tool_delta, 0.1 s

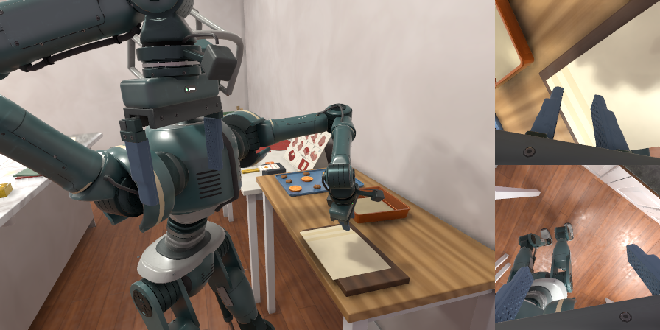R -85 131 342, 0 100 0, -53 0 -85, 110. L 277 458 754, 29 86 41, -51 51 -70, 34. Base. Camera 563, -2 33 94, 100 5 0

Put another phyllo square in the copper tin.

R500500500 L505547471501499499500 B500500500
